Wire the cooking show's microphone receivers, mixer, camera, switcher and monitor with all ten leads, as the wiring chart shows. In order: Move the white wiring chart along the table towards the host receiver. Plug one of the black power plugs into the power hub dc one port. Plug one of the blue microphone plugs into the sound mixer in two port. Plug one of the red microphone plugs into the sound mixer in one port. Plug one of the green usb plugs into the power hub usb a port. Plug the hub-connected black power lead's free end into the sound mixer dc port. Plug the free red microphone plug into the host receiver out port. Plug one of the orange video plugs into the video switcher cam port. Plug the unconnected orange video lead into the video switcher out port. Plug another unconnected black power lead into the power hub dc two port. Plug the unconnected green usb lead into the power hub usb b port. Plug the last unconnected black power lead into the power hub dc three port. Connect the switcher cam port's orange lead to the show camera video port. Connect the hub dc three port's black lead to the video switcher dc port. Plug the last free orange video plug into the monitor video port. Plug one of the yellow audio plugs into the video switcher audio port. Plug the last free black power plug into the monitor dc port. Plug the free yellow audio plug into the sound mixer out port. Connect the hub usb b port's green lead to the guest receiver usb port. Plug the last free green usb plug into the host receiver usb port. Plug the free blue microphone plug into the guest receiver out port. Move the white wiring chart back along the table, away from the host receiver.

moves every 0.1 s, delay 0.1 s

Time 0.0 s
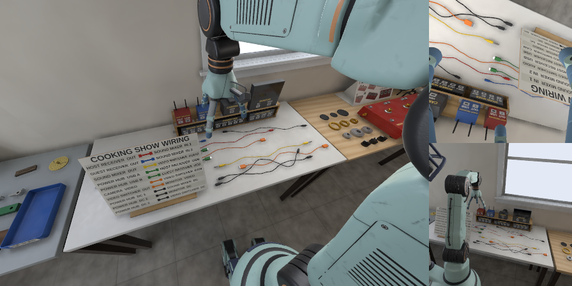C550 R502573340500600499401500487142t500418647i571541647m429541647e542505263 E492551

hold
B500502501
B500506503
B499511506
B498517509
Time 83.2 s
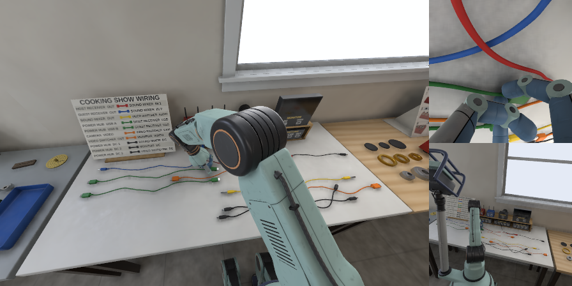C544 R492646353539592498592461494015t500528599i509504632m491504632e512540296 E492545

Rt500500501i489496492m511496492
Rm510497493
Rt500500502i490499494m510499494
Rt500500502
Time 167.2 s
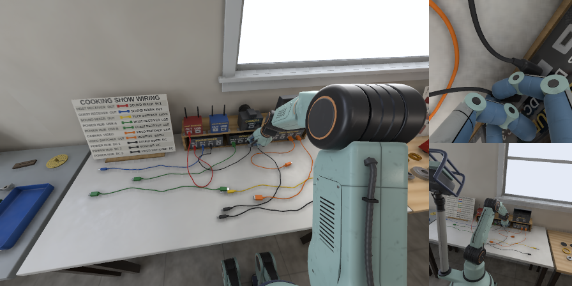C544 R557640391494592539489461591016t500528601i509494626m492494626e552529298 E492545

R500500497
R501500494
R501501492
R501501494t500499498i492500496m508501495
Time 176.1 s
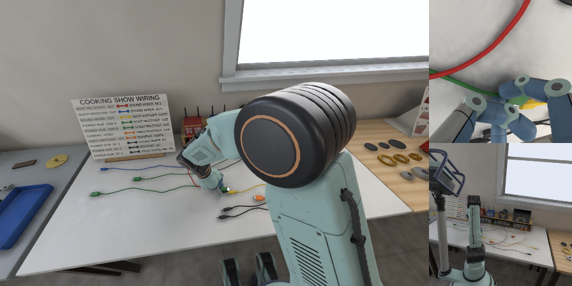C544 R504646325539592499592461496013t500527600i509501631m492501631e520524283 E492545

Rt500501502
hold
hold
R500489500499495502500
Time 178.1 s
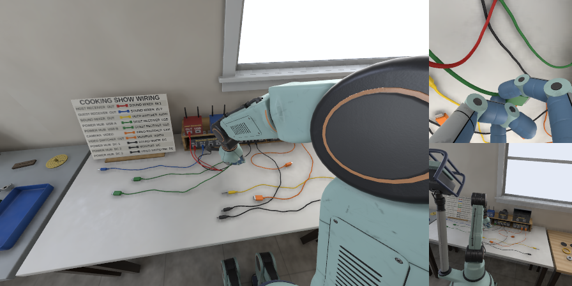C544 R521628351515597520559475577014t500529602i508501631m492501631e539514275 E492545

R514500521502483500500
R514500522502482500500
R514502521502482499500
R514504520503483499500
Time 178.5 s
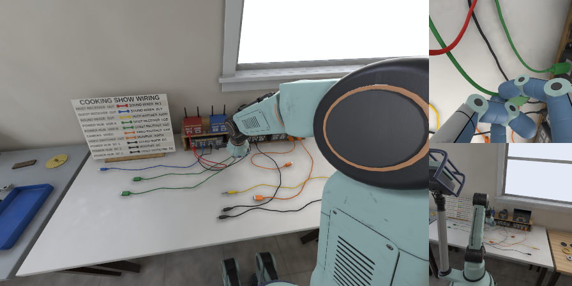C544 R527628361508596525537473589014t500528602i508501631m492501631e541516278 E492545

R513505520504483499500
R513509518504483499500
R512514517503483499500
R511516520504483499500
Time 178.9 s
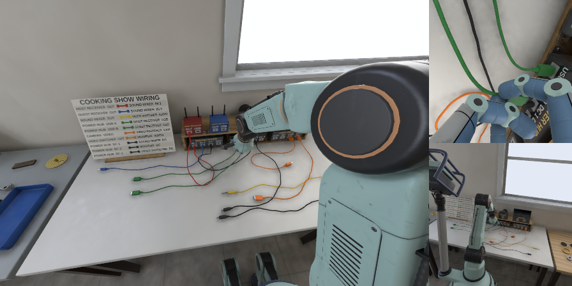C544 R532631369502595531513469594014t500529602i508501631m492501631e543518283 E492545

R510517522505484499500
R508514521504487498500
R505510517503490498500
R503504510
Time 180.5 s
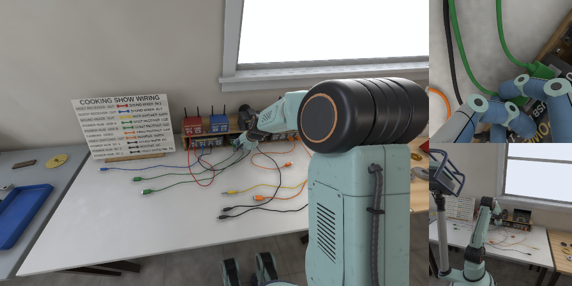C544 R537640383489593536488462592014t500528602i508501630m492500630e546526293 E492545

hold
hold
R500500504
R499500507
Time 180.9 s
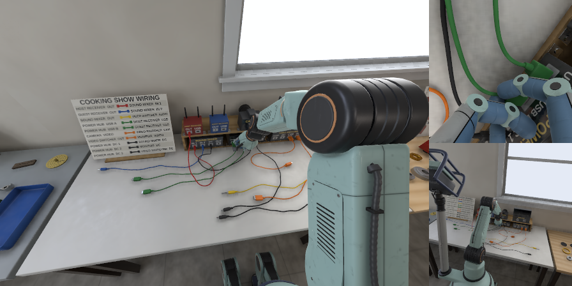C544 R537640383489593536488462592014t500529602i508500630m491500630e546526294 E492545

R499500508501501500500
R499500509
R499500510501501500500
R499500511501502500500
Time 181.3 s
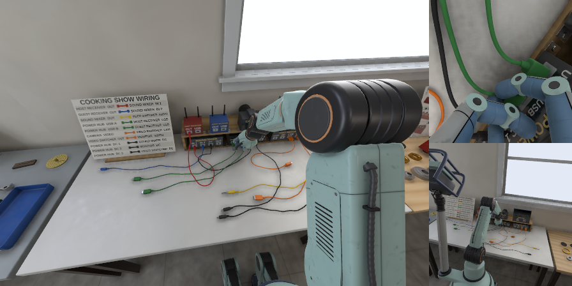C544 R537640386490592537489462592015t500528602i508496628m492496628e546527295 E492545

R498500512t500499498i492505498
R498501510500501500500t500499497
R499500510i492505498
R499500508
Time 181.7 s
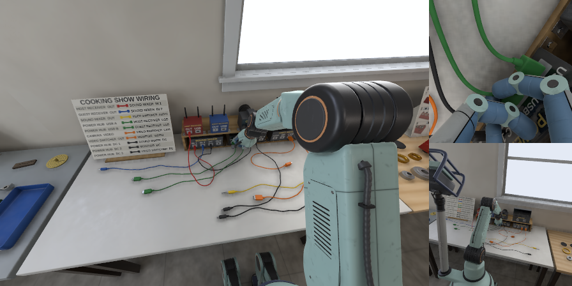C544 R536640388490592538491461592016t500528600i508494627m492494627e545528296 E492545

R500500503m505505499
R501500498
R501501494
R501501491t500501502
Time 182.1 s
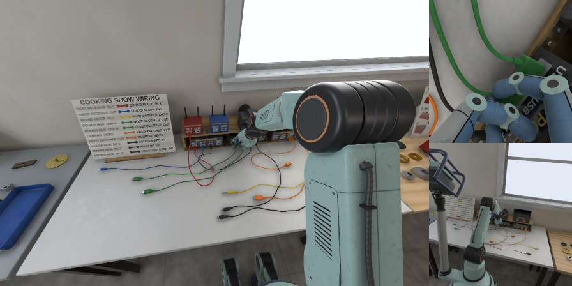C544 R537639386490592538491461592015t500527599i508496628m491496628e546526294 E492545

R501501493t500501503i492501496
Rm507498495
R501500498t500499499i492498495m507498495
Ri493499496m507499496
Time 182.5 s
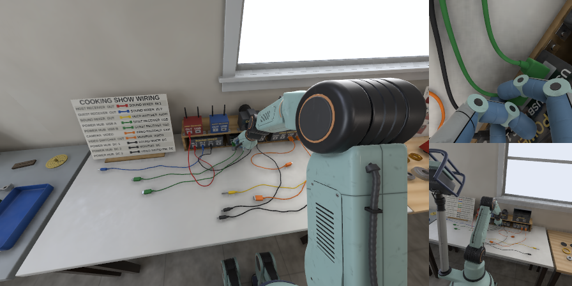C544 R537640384490592538491461592014t500528602i508501630m491501630e546526293 E492545

Rt500489512i502505503m499504503
R501500496t500463531i506508503m496507503
R501500495i506508503m495508503
R501499496t500474517i505507501m495506502
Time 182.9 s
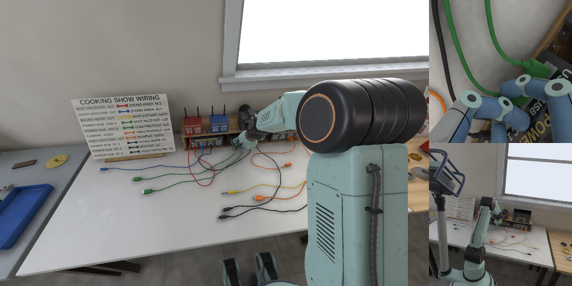C544 R537639383490592538491461592005t500508621i511506633m489505632e546525293 E492545

R500497496t500482508i501501500m497504501
R501490494499497500500t500487505m499500500
R501483490498493499500t500489504i499498499m501498499
R502480482498489497500t500497501
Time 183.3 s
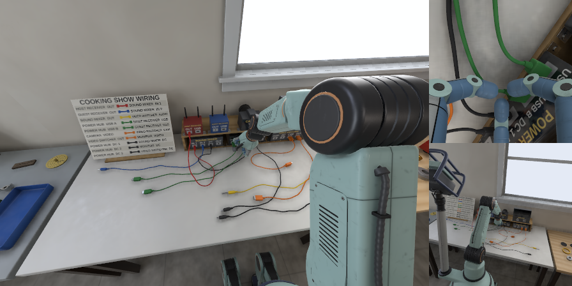C544 R537636381489592537488462592017t500484633i514509633m486509634e546522289 E492545

R502482474498485497500t500503499m502498499
R499486470497483497500i499499500
R495491470497482497500
R491494469497482497500
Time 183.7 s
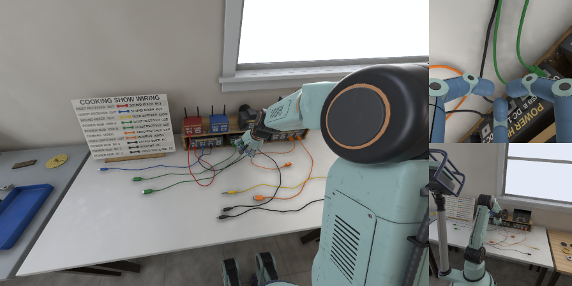C544 R537629370486594531465466587014t500485633i513508633m487507633e547516280 E492545

R490497468497483498500
R490498468497483498500
R490499469498482498500
R489500469498482499500
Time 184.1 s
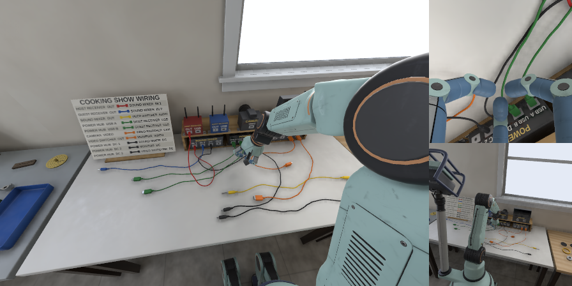C544 R532628355482595524442470576013t500485633i512507633m488507633e547512272 E492545

R489501468498482500500
R489500468498482500500
R489500468498482500500
R489500468499483500500
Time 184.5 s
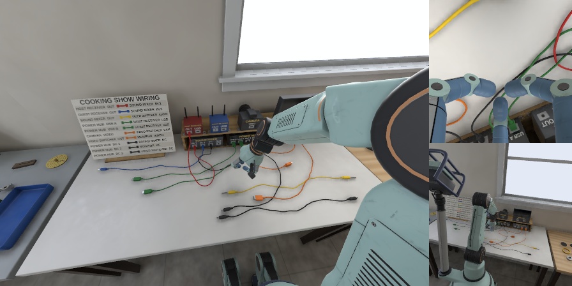C544 R527628341477596516423472558013t500485633i512507633m488507633e547509265 E492545

R490500469499483500500
R489500469499482501500
R489501468499482502500
R489501468499482502500
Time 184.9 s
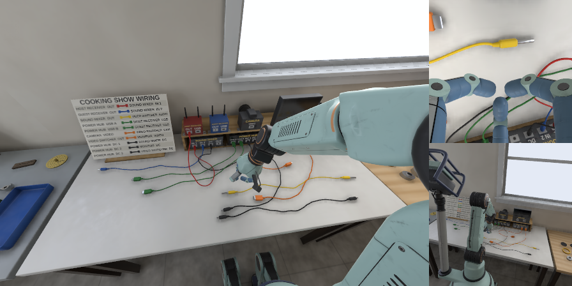C544 R522628327473596509411471536013t500485633i512507633m488507633e547507258 E492545

R489500468499482502500
R489501469500482502500
R489503470500483503500
R489505470500483503500
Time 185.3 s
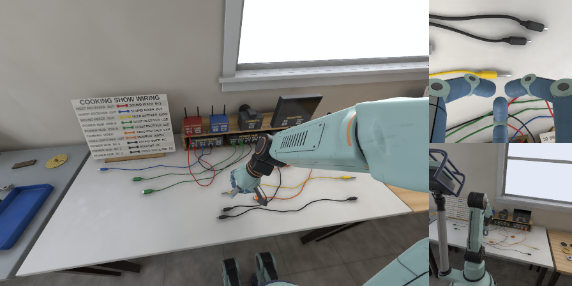C544 R517628313469595501406469510013t500485633i512507633m488507633e548506252 E492545

R490508471500483503500
R491515474501483504500
R492522478501483504500
R495523487500487503500
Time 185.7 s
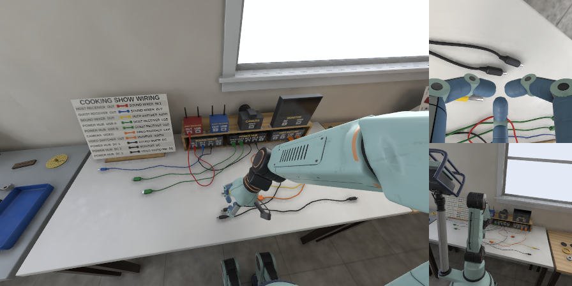C544 R513633300464593493408464485013t500485633i512507633m488507633e547506254 E492545

R498520495500492502500
R499512498
R500504499500499501500
hold
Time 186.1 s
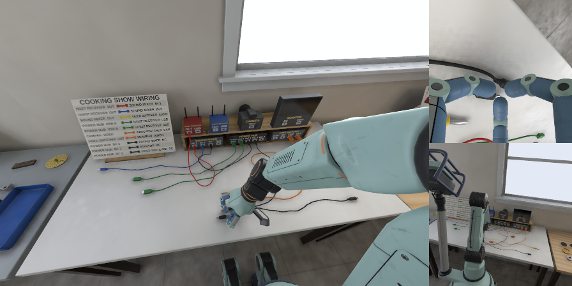C544 R511640297463592490411461476013t500485633i512507633m488507633e546508260 E492545

hold
Rt500507503
Rt500509503
Rt500515495
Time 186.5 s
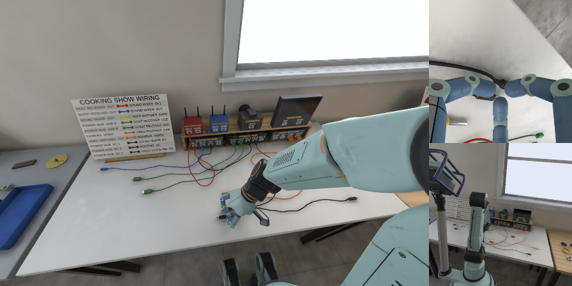C544 R512640298462592490411461476011t500488634i512507633m488507633e546508260 E492545

Rt500517490
Rt500517489
Rt500515488
Rt500514487
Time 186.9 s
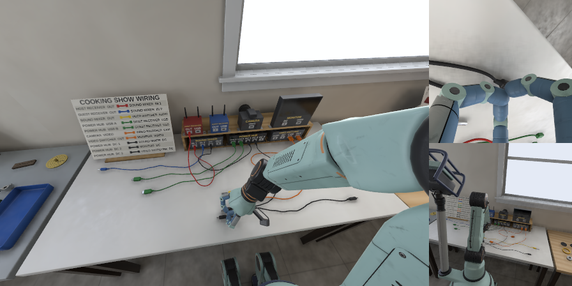C544 R512640298462592490411461476009t500507626i513508633m487508633e546508260 E492545

Rt500513486
Rt500512485
Rt500510486
Rt500506490
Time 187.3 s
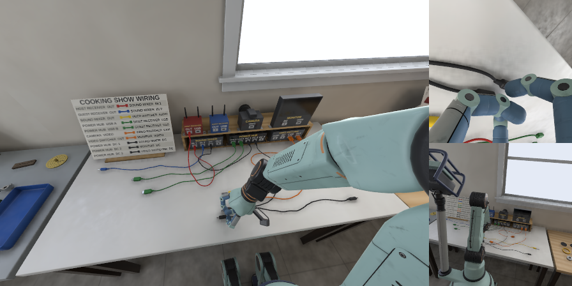C544 R512640298462592490411461476019t500524608i512507633m487507633e546508260 E492545

hold
hold
R502500500
R504501500t500500501
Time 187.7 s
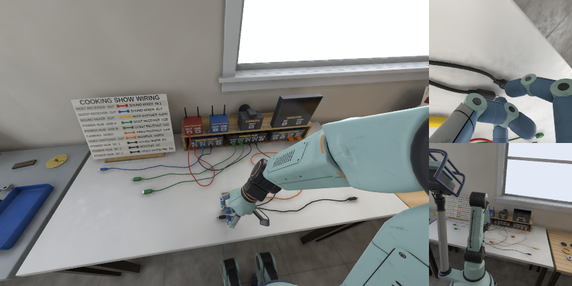C544 R512640298462592490411461476022t500528601i512507633m487507633e546508260 E492545

R505502500
R505502500
R505502500t500500498
R505502500t500500497
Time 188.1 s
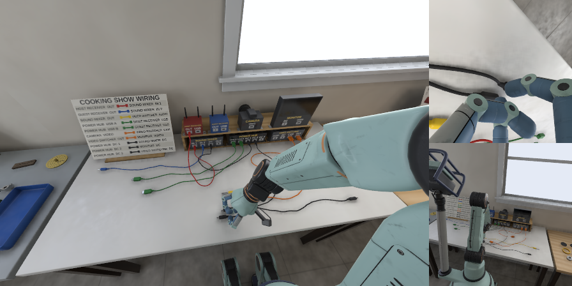C544 R514641298462592490411461476022t500528602i512507633m487507633e546508261 E492545

R506502500
R506502500
R505502499
R505502499t500500501
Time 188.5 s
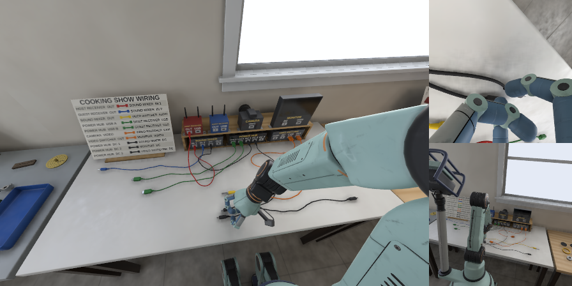C544 R516642298462592490411461476022t500528599i512507633m487507633e546508262 E492545

R506502500t500500502
R506502500t500500502
R505502500t500500502
R503504500
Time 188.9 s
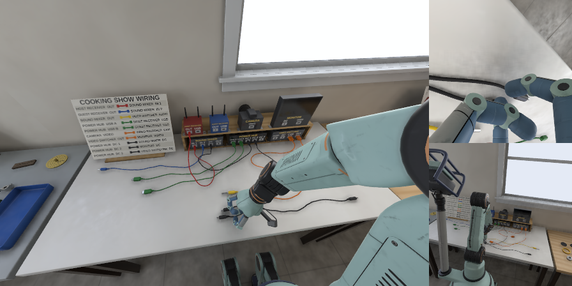C544 R519643297462592490411461476022t500528601i512507633m487507633e547508262 E492545

R501505500t500500498
R500505501
R500506501
R500506500
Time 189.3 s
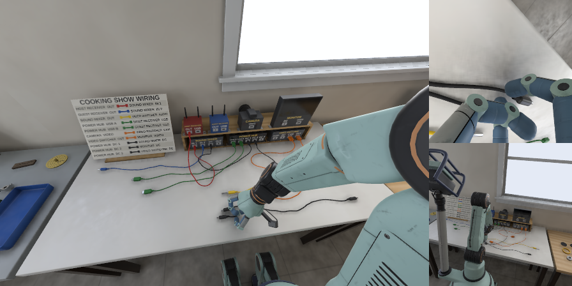C544 R519645298462592490411461476022t500528600i512507633m487507633e546509265 E492545

R500500500
Rt500500501
hold
Rt500500502
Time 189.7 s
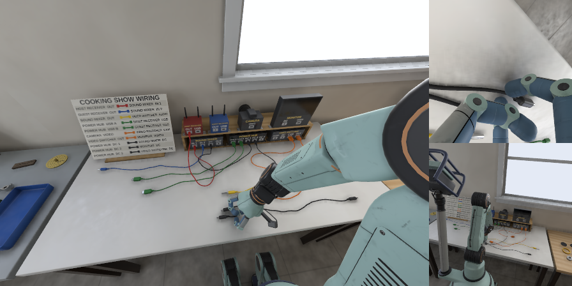C544 R519645298462592490411461476021t500528600i512507633m488507632e546509265 E492545

Rt500500502
hold
Rt500500498
R498500500
R494499500
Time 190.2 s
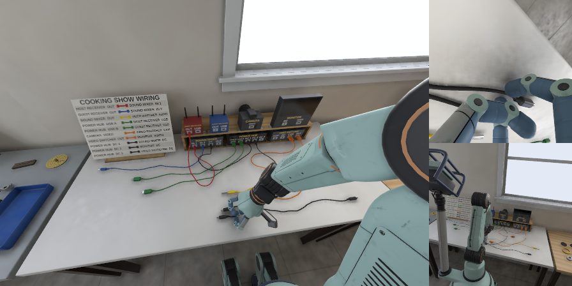C544 R519645298462592490411461476021t500528601i512507633m488507632e546509265 E492545

R491499500
R490499499
R490500499t500500501
R490500500
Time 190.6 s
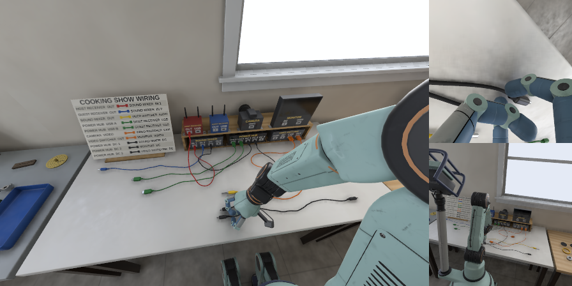C544 R515645297463592490411461476021t500528599i512507633m488507632e545509265 E492545

R490500500t500500502
R490500500t500500502
R493500500
Rt500500498
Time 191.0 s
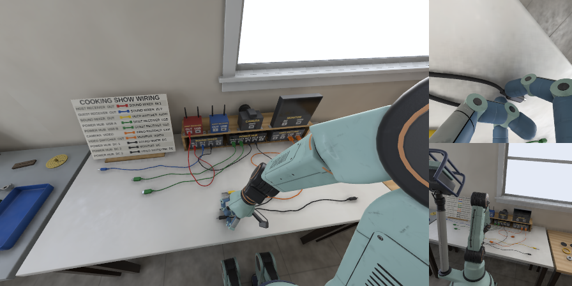C544 R511645298463592490411461476021t500528602i512507633m488507632e545509265 E492545

Rt500499497
hold
hold
R499501500
R498502500t500500501
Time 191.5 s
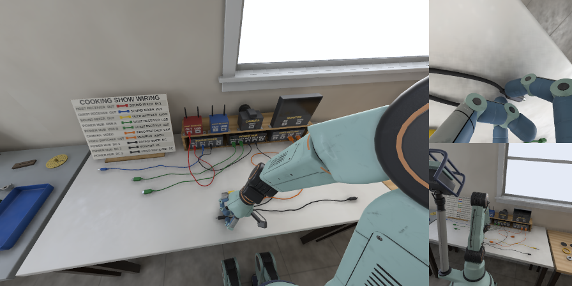C544 R511645298462592490411461476021t500527599i512507633m488507632e544510265 E492545

R498502500
R501500500t500501502
Rt500501502
hold
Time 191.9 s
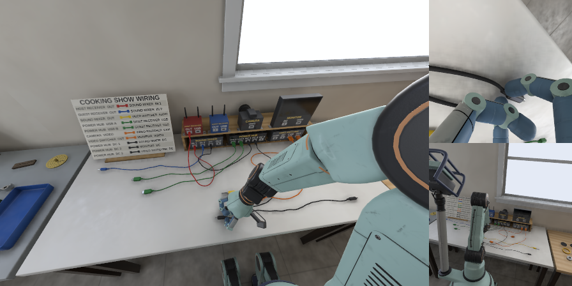C544 R511645298462592490411461476021t500528601i513507633m488507632e545510265 E492545

Rt500500498
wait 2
R500500499
R501500497
R501500496t500500501
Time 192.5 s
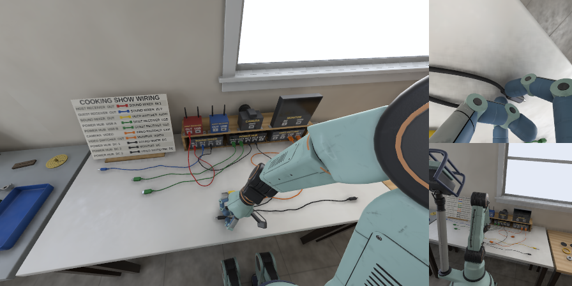C544 R511645297462592490411461476021t500528599i513507633m488507632e545509265 E492545

R501501496t500500502
R501502496t500500502
R500503497t500500502
hold
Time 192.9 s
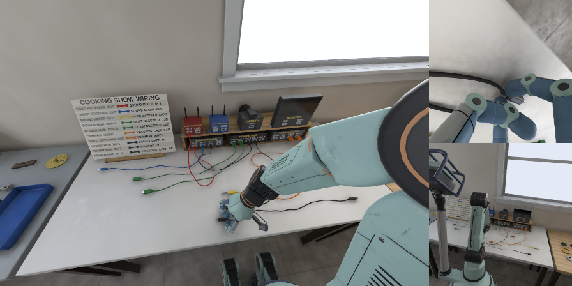C544 R511646295462592490411461476021t500528601i512507633m488507633e545509265 E492545

R500501500t500500498
R500500500
hold
hold
